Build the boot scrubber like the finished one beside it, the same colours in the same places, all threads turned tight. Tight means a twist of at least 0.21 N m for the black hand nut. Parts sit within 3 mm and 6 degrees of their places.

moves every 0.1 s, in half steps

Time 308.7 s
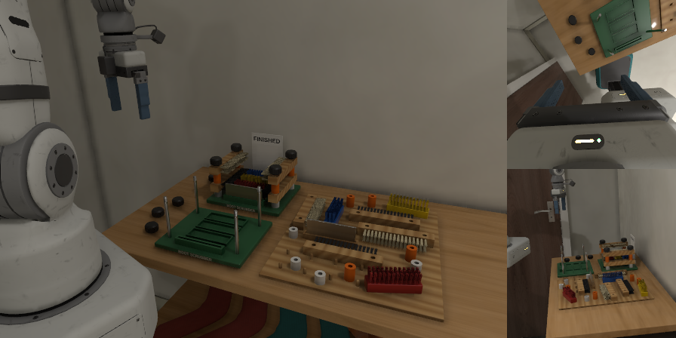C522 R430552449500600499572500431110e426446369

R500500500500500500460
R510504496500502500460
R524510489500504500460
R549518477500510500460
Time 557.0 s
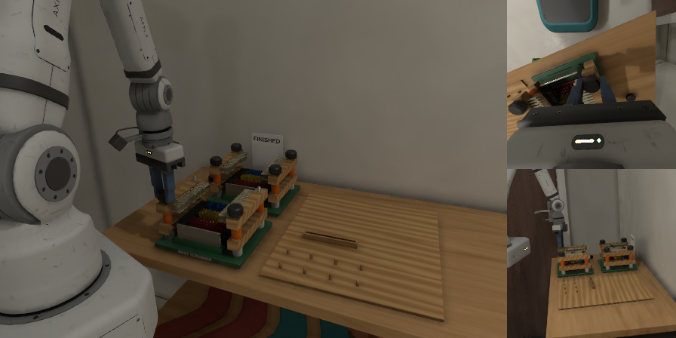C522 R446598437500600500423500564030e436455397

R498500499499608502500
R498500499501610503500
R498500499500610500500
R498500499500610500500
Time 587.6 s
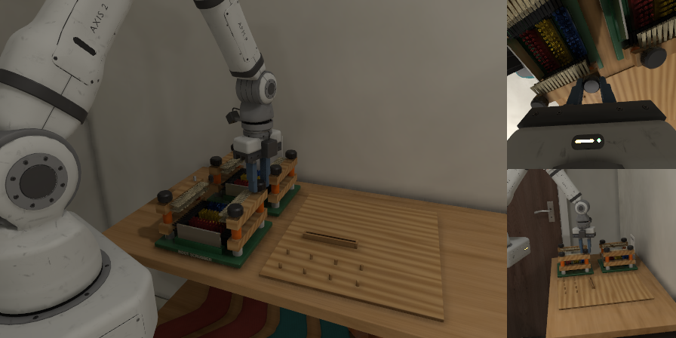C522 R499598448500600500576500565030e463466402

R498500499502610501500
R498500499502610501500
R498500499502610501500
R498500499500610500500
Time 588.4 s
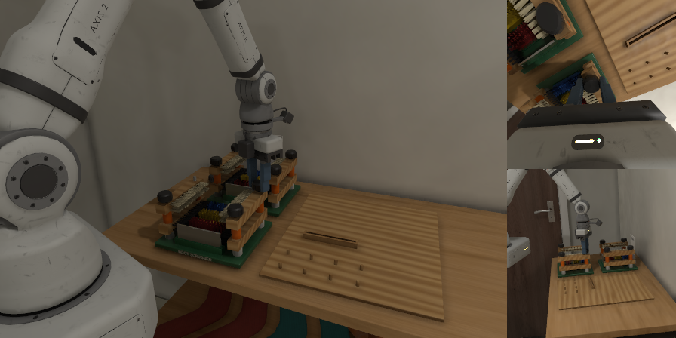C522 R499598448501600500567499426030e463466402

R498500499501610503500
R498500499502610501500
R497500501502610501500
R497500501502610501500
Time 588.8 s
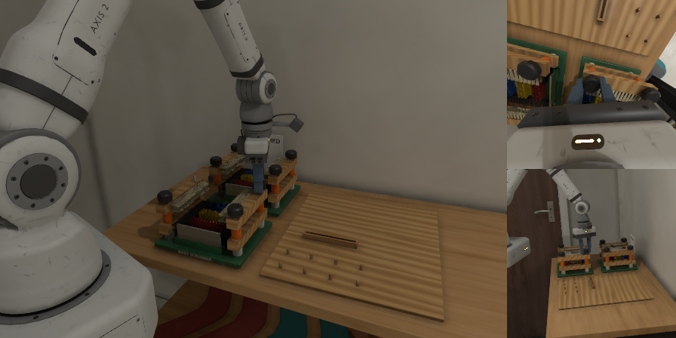C522 R499598448501600499481499402030e463466403

R497500501504610502500
R497500501504610502500
R497500501502610501500
R497500501503610499500
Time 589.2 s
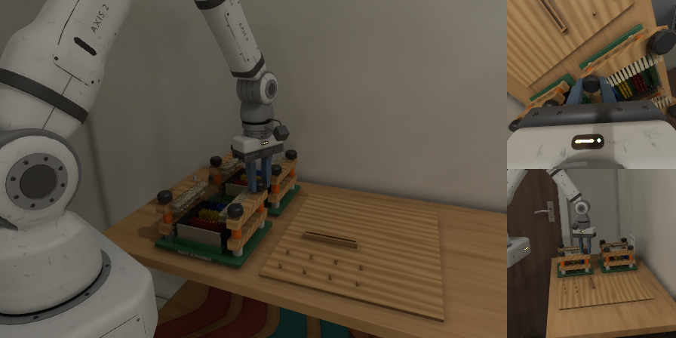C522 R499598448500600499415499447030e463466403

R497500501503610499500
R499500502502610501500
R499500502502610501500
R499500502500602500510
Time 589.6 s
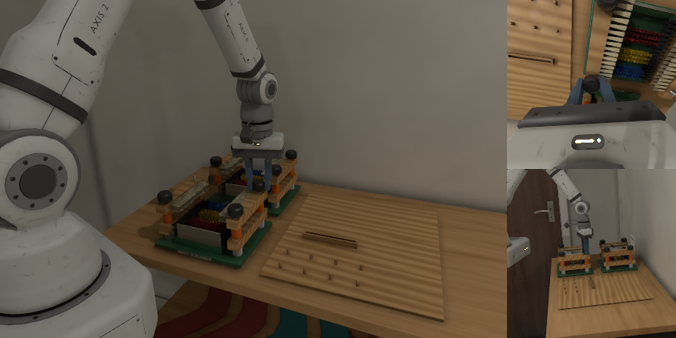C522 R499598448500600500403500526030e463466402

R499500502500562500500
R499500502503514499500
R500500500501458498500
R501498498500414500500
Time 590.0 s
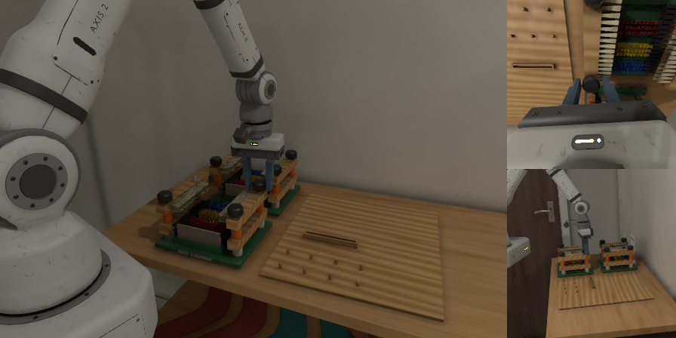C522 R499598448500600500402500521040e463466402

R500500500500394500500
R500500500500390500500
R498500499498390499500
R500500500500392500500
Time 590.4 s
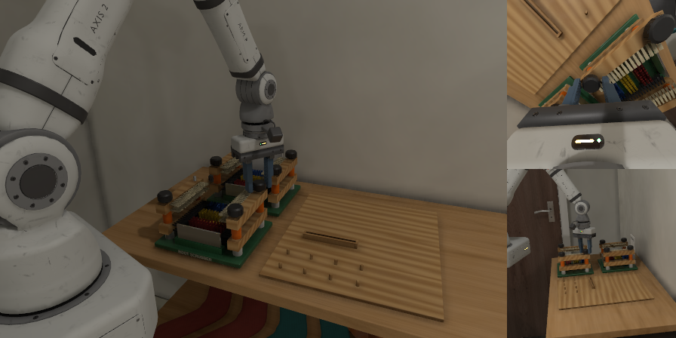C522 R499598448500600500418500443040e463466403

R500500500500392500500
R501498498500390500500
R500498500500390500500
R500500500500392500500
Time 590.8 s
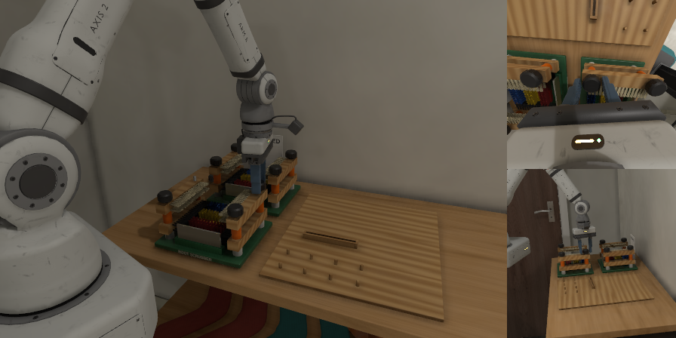C522 R499598448500600500486500401040e463466402

R500500500501392498500
R500500500501390498500
R498500499498390499500
R500500500498392499500
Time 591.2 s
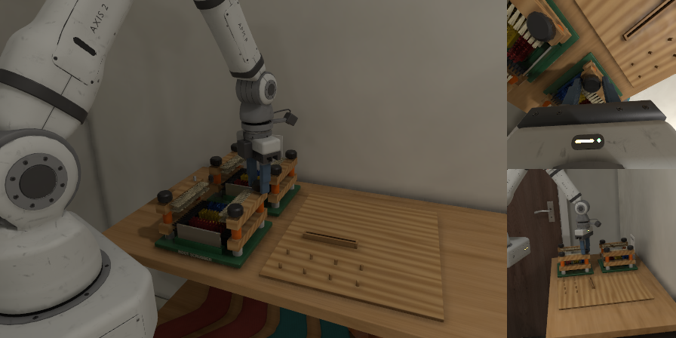C522 R499598448500600500563500422040e463466402

R500500500500392500500
R500498500500392500500
R500498500501390498500
R500500500501390498500
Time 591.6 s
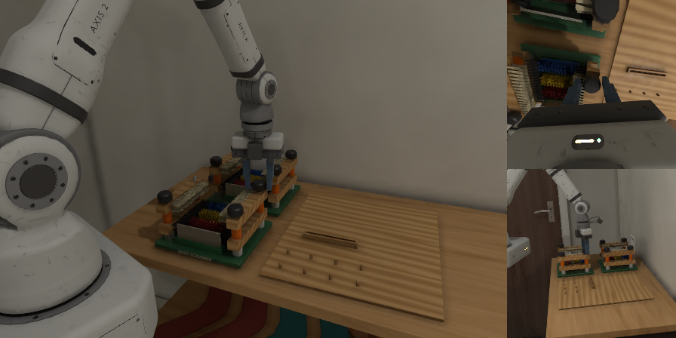C522 R499598448500600501600500493040e463466402

R499500497498392499500
R501500498498392499500
R500500500500390500500
R500500500500390500500
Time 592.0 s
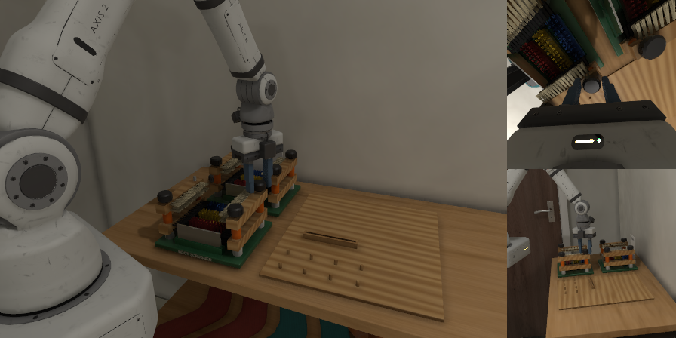C522 R499598448500600500580500560040e463466402

R500500500501392498500
R500498500501392498500
R500498500500392500500
R500500500498392499500
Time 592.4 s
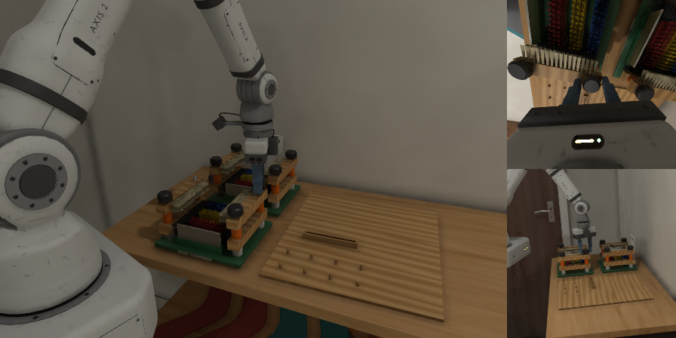C522 R499598448500600500501500600040e463466402

R500500500498390499500
R500500500500398500460
R500500500500436500500
R500500500500476500500
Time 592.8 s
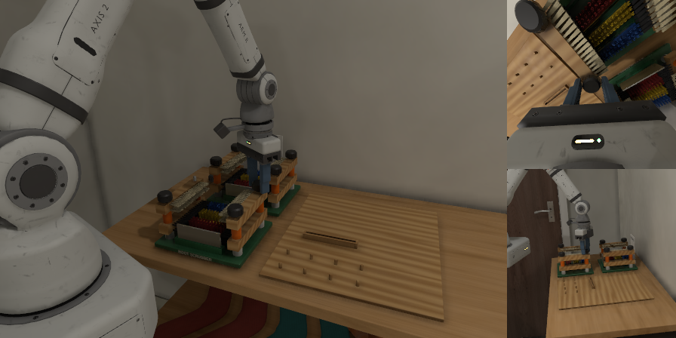C522 R499598448500600499444500583033e463466403

hold
hold
hold
hold
R500500500502546501500
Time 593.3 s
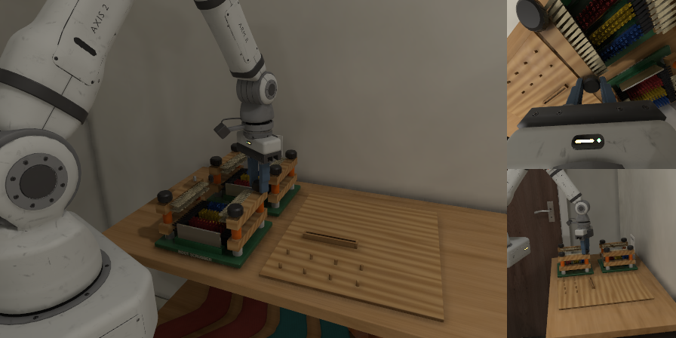C522 R499598448500600500447500585030e463466403

R500500500502590501500
R500500500500608500500
R500500500500610500500
R500500500502610501500
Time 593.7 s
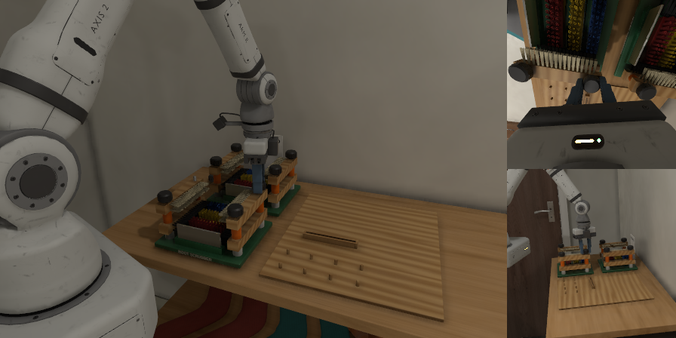C522 R499598448500600500525500597030e463466403

R500500500502608501500
R500500500502608501500
R500500500502610501500
R500500500502610501500
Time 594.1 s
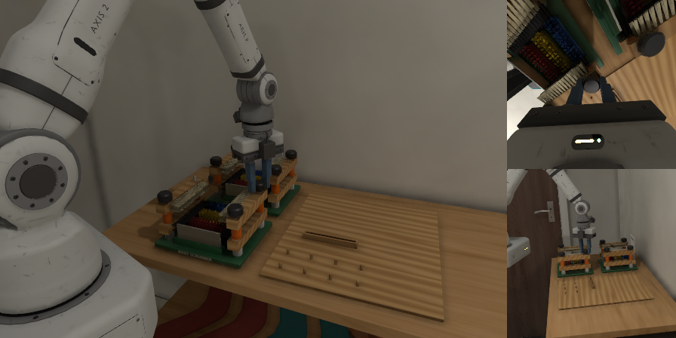C522 R499598448500600500582500557030e464466403

R500500500500610500500
R498500499500610500500
R498500499502608501500
R498500499500608500500
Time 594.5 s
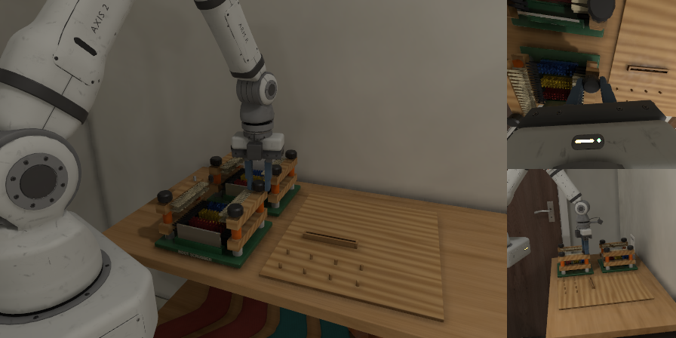C522 R499598448500600500595500469030e463466402

R498500499500610500500
R498500499500610500500
R498500499500608500500
R498500499502608501500
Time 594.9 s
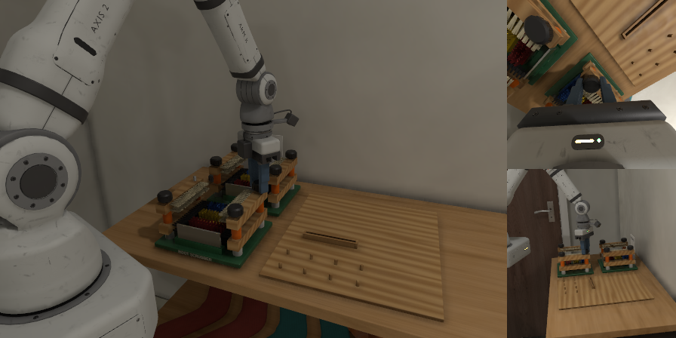C522 R499598448500600500551500414030e463466403

R498500499502610501500
R498500499502610501500
R497500501502610501500
R497500501502610501500
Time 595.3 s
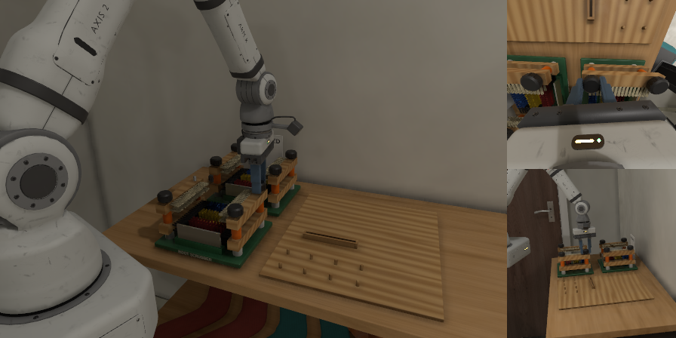C522 R499599448500600499461499408030e463466403

R497500501502608501500
R497500501502608501500
R497500501502610501500
R497500501502610501500
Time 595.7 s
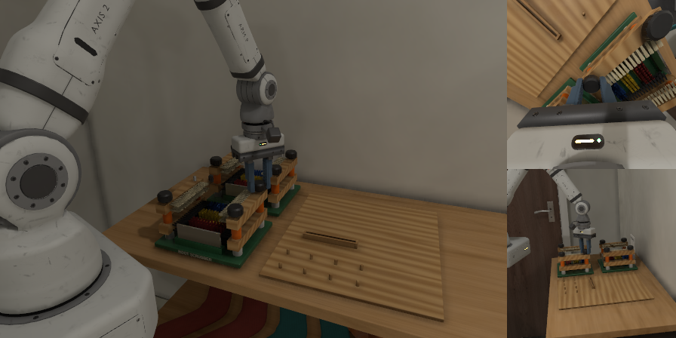C522 R499599448500600499406500465030e463466403

R499500502503608499500
R499500502503608499500
R499500502503602499510
R499498502502564501500
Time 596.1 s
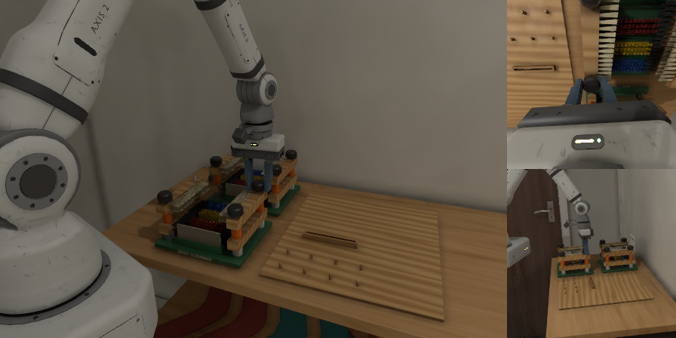C522 R499599448500600500406500533033e464466403

R498498499500514500500
R501500498501456498500
R500500500501412498500
R500500500500394500500
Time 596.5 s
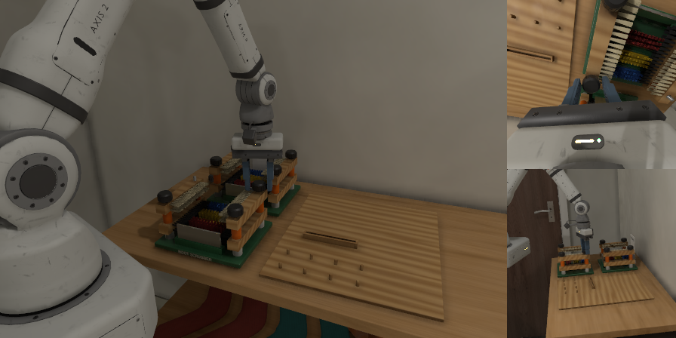C522 R499598448500600500400500499040e463466403

R500500500500392500500
R500500500500392500500
R500498500500392500500
R500498500500390500500
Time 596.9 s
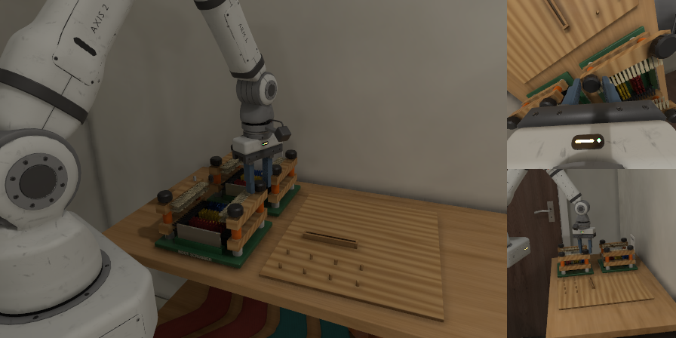C522 R499598448500600500425500434040e464466403

R500500500499390497500
R500500500499392497500
R498500499500392500500
R500500500500390500500
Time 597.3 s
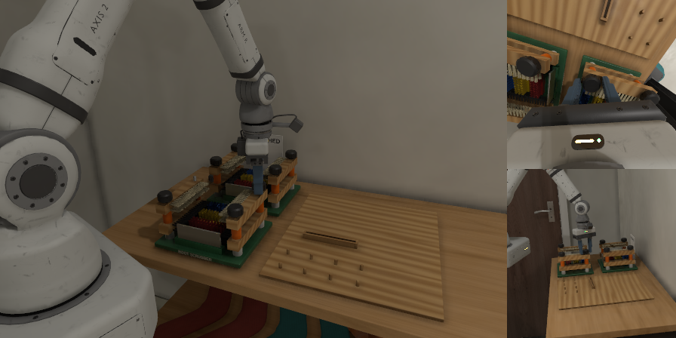C522 R499599448500600500497500400040e463466403

R500500500500390500500
R500500500498392499500
R501500498498392499500
R500498500500392500500
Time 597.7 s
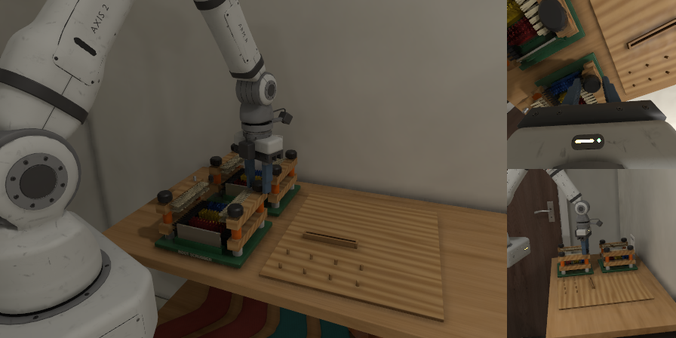C522 R499599448500600500578500437040e463466403

R500498500500392500500
R500500500500390500500
R500500500500390500500
R500500500501392498500
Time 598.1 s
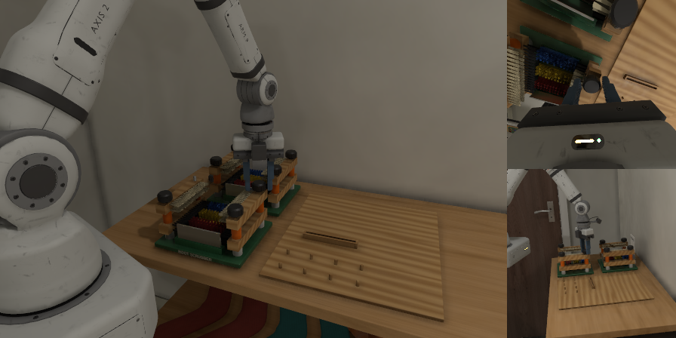C522 R499599448500600500599500514040e464466403

R500500500501392498500
R498500499498390499500
R500500500498390499500
R500498500500392500500
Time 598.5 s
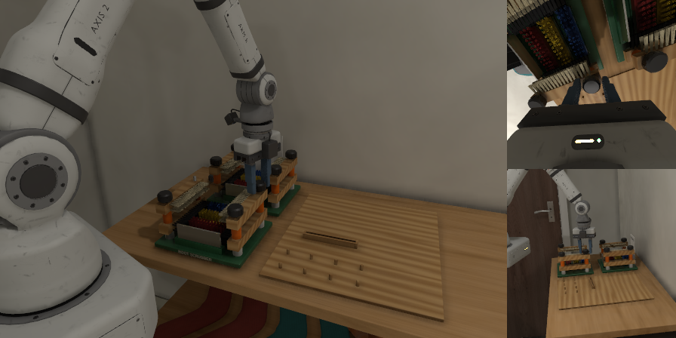C522 R499599448500600500557500582040e463466403

R500498500500392500500
R500500500501390498500
R500500500501390498500
R500500500500392500500
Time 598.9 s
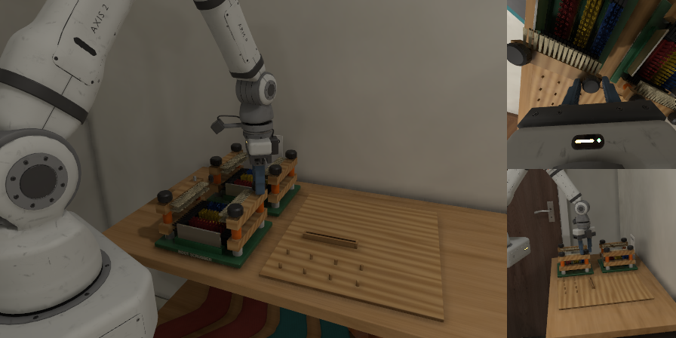C522 R499598448500600500479500598040e463466403

R501500498500400500460
R500500500500436500500
R498498499500474500500
hold
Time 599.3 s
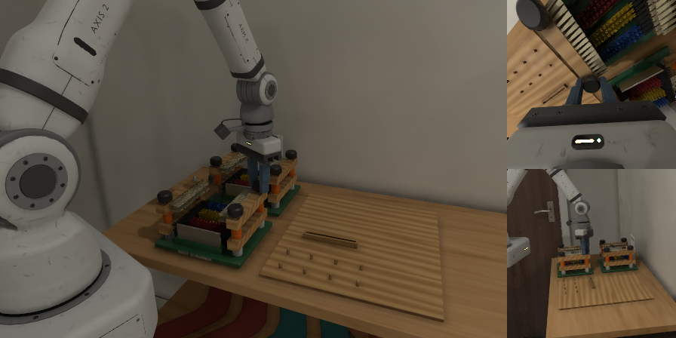C522 R499599448500600500443500582032e464466403

hold
hold
hold
R500500500500546500500
R500500500500592500500
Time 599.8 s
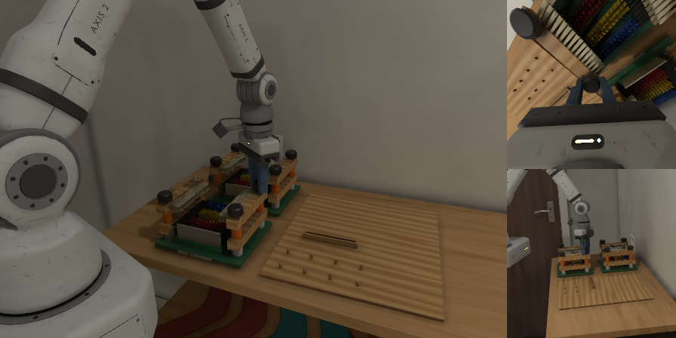C522 R499599448500600500463500593031e464466403

R500500500500610500500
R500500500500610500500
R500500500500610500500
R500500500502610501500
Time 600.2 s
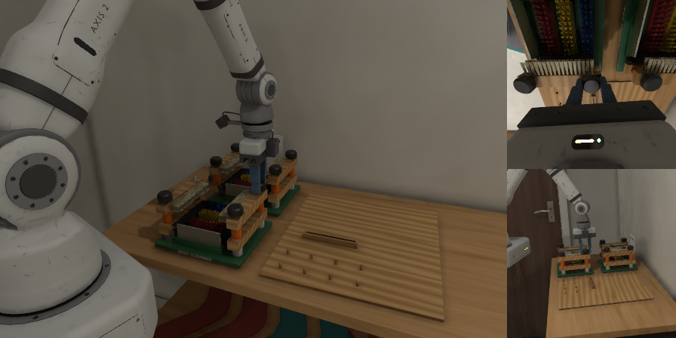C522 R499599448500600500543500590031e463466403

R500500500502610501500
R500500500502610501500
R500500500502610501500
R500500500502610501500
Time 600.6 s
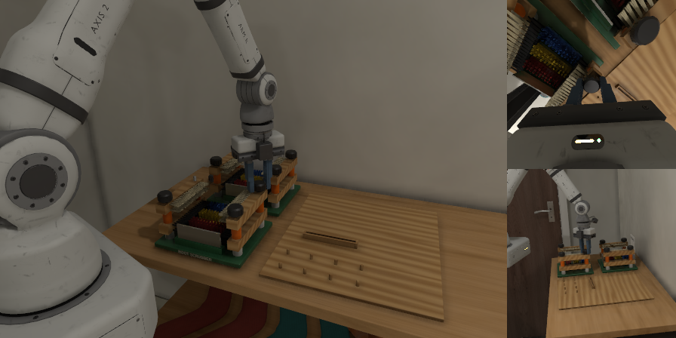C522 R499599448500600500592500539031e464466403

R498500499502610501500
R498500499500610500500
R498500499500610500500
R498500499502610501500
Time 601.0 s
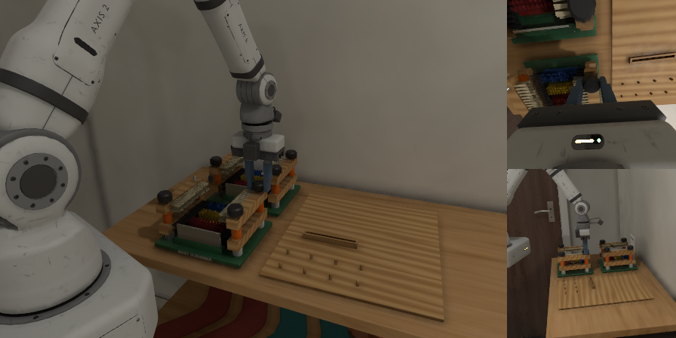C522 R499599448500600500586500449031e463466403

R498500499502608501500
R498500499502608501500
R498500499501610503500
R498500499501610503500
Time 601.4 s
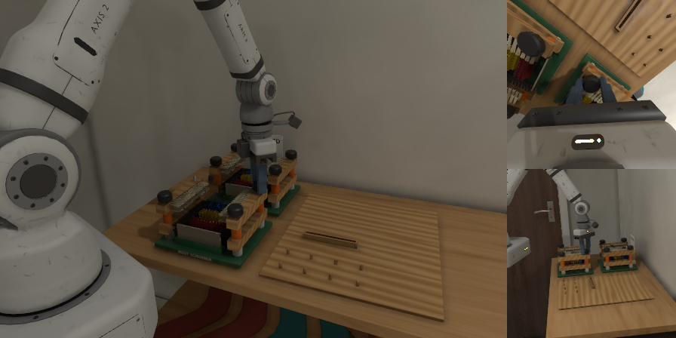C522 R499599448500600500522500402031e463466403

R497500501502610501500
R497500501502610501500
R497500501502610501500
R497500501502610501500
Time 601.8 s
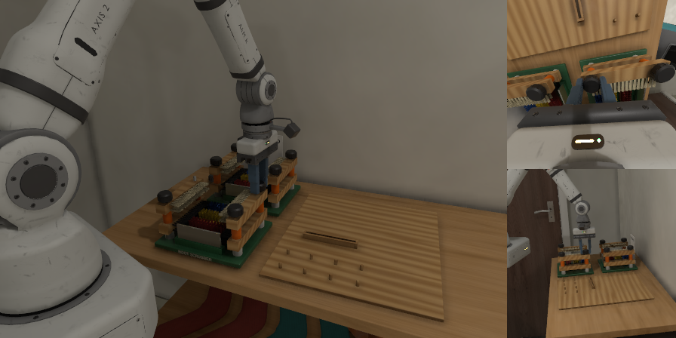C522 R499599448500600499452499412031e463466403

R497500501502610501500
R497500501502610501500
R497500501503610499500
R499500502503610499500
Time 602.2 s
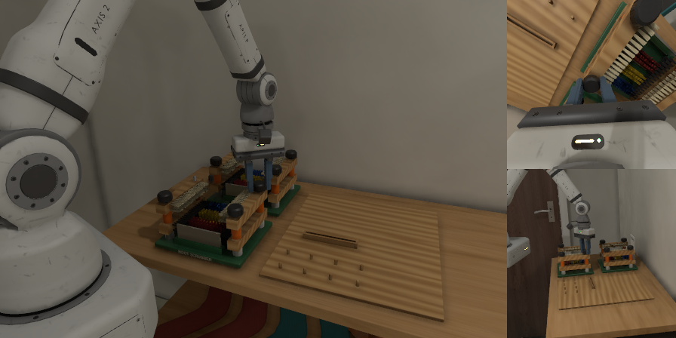C522 R499599448500600499401500486031e464466403

R499500502503610499500
R499500502503602499510
R499500502503562499500
R499500502502514501500
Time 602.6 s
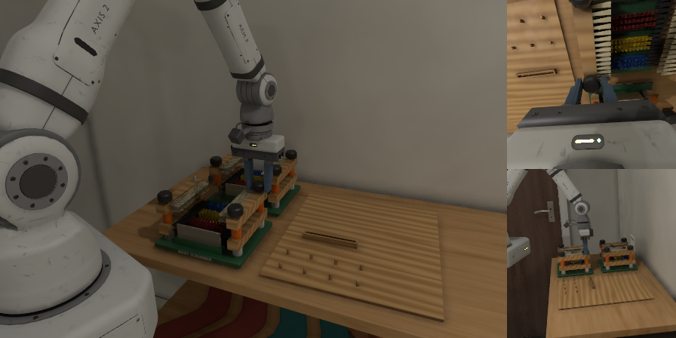C522 R499599448500600500410500543038e464466403

R500500500500458500500
R501498498501412498500
R500498500501394498500
R500500500500392500500
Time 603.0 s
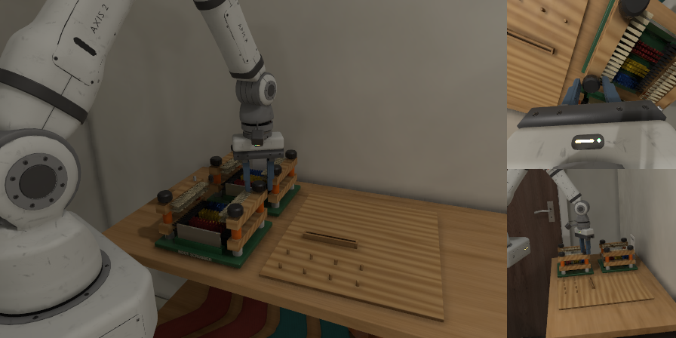C522 R499599448500600500400500491041e464466403

R500500500500390500500
R500500500500390500500
R498498499500392500500
R500500500498392499500
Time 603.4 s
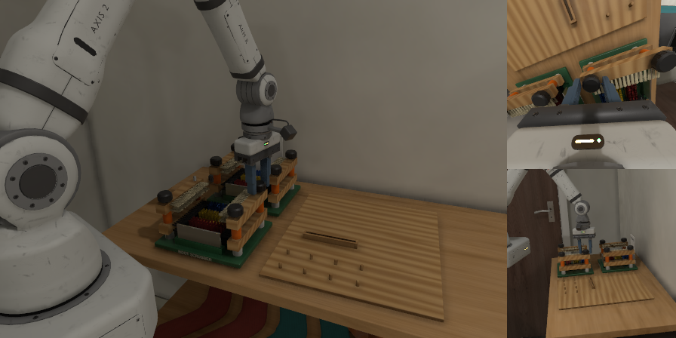C522 R499599448500600500447500415041e464466403

R500500500499390497500
R500500500500390500500
R500498500500392500500
R500500500500392500500
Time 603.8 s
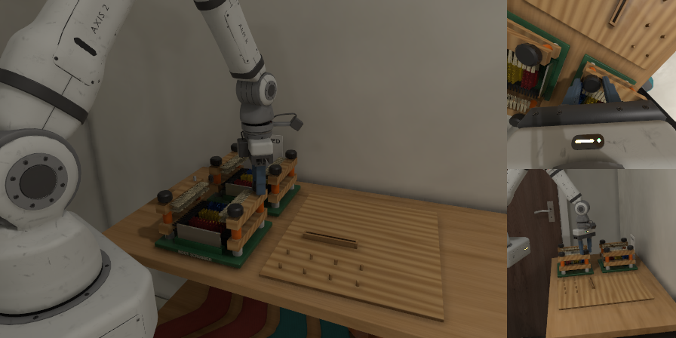C522 R499599448500600500526500403041e464466403

R500500500500390500500
R500500500500392500500
R500500500500392500500
R500500500499390497500
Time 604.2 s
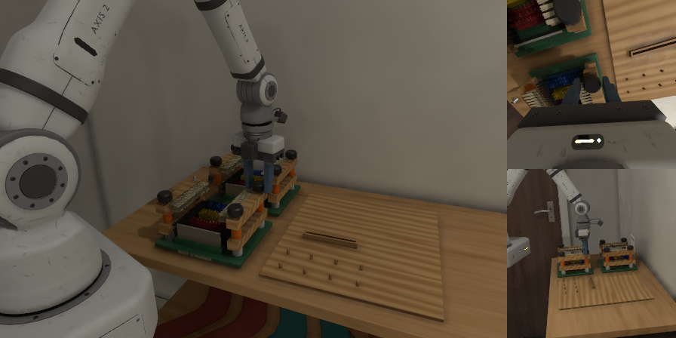C522 R499599448500600500588500453041e464466403

R500498500499390497500
R498498499500392500500
R500500500500392500500
R501500498500392500500
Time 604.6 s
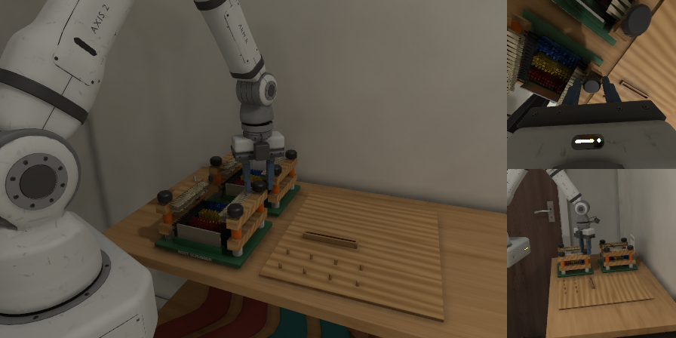C522 R499599448500600500595500532041e464466403

R500500500500390500500
R500500500501390498500
R500500500499392497500
R500498500498392499500
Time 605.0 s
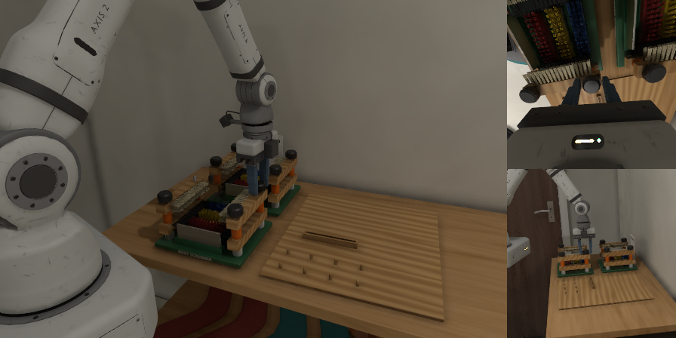C522 R499599448500600500550500587041e464466403

R500500500500390500500
R500500500500390500500
R498500499500392500500
R498500499500400500460
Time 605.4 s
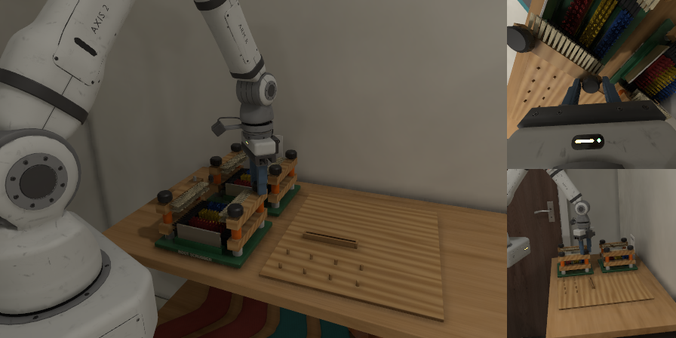C522 R499599448500600500471500596041e464466403

R501500498501436498500
R501498498501474498500
R500498500
hold
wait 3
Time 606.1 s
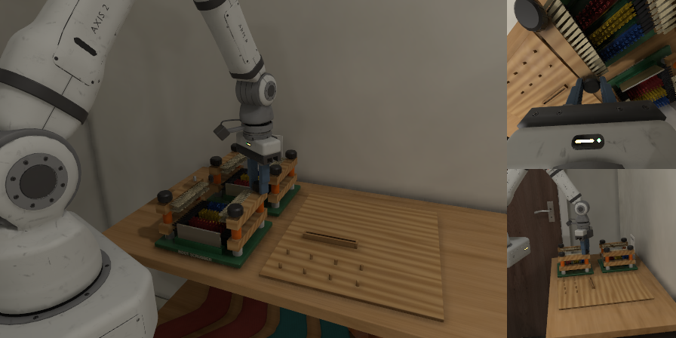C522 R499599448500600500444500583031e464466403

R499498502500546500500
R499498502499590502500
R500498500501606503500
R500498500502608501500
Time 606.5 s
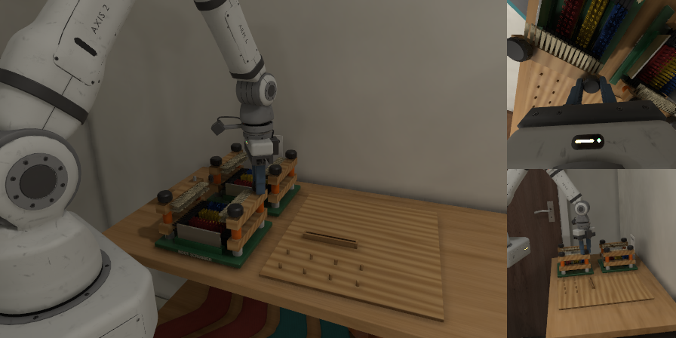C522 R499599448500600500493500600031e464466403

R500498500500610500500
R500498500502608501500
R500498500502608501500
R500498500500608500500
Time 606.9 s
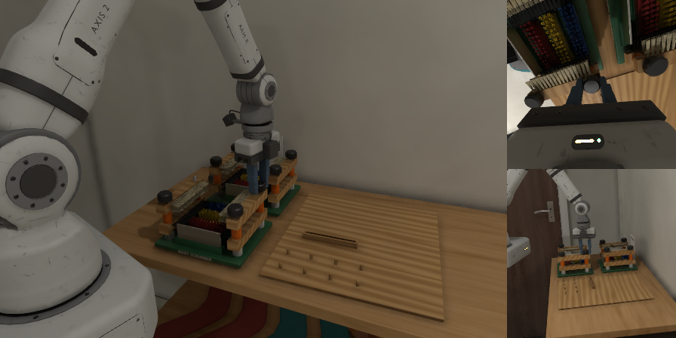C522 R499599448500600500568500573031e464466403

R500498500500608500500
R500498500502608501500
R498498499502608501500
R498498499500608500500
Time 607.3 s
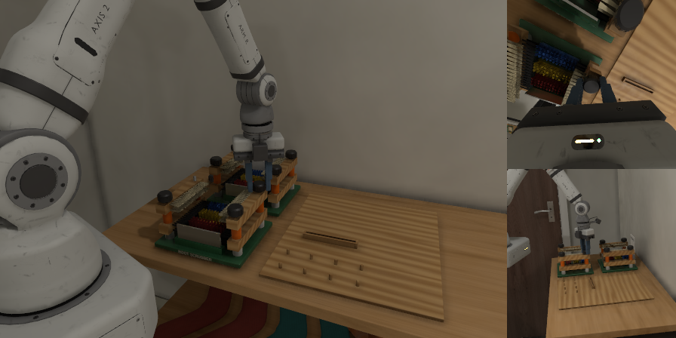C522 R499599448500600500599500511031e464466403

R498498499500608500500
R498498499502608501500
R498498499502608501500
R498498499502608501500
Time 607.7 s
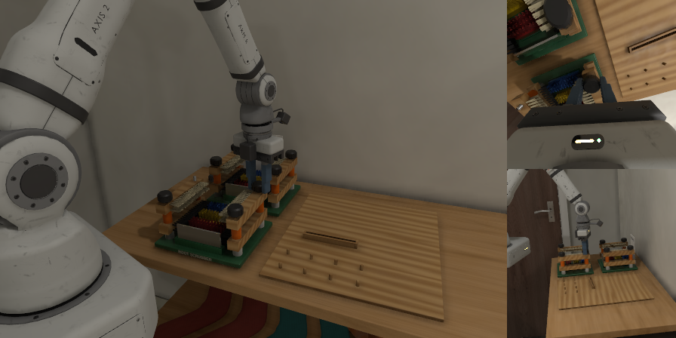C522 R499599448501600500570499428031e464466403

R498498499501608503500
R498498499502608501500
R497498501502608501500
R497498501502608501500
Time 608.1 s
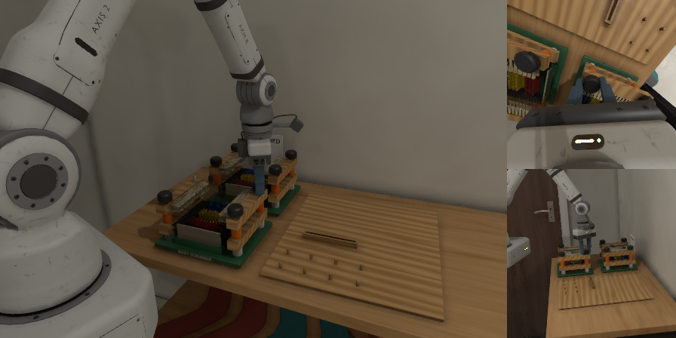C522 R499599448500600499506499400031e464466403

R497498501502608501500
R497498501502608501500
R497498501502610501500
R500498500502604501500
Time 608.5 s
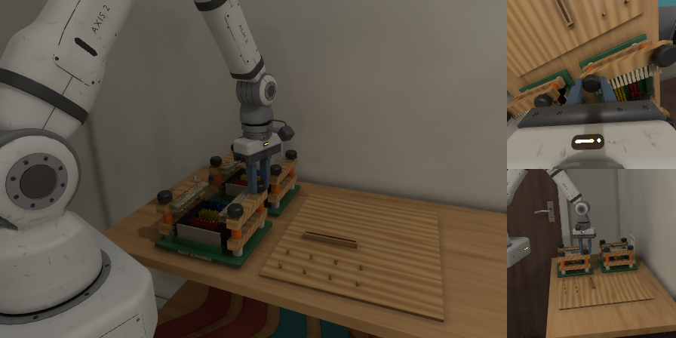C522 R499599448500600499433500426032e464467403

R501498498502566501500
hold
hold
hold
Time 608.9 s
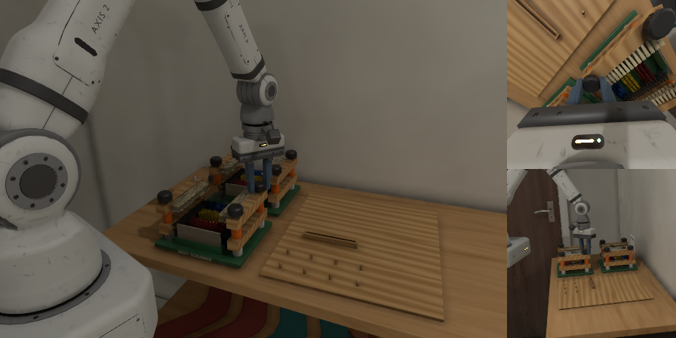C522 R499599448500600500410500457030e464466403

hold
R498500499500548500500
R500500500500588500500
R498500499500566500500
